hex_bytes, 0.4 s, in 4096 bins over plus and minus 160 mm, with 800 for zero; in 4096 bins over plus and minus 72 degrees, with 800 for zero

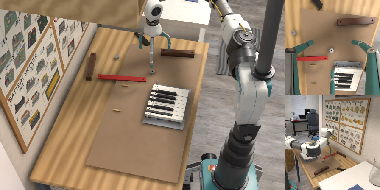R 40 1385 1421, 3 100 1, 79 -2 -61, 150, tips 0 -81 200, 70 41 200, -71 41 200. Base. Camera 1513, -1 77 64, 100 1 0

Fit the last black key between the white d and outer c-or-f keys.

9E35D180D7FF807AA5241800800800800800800800800800800800800
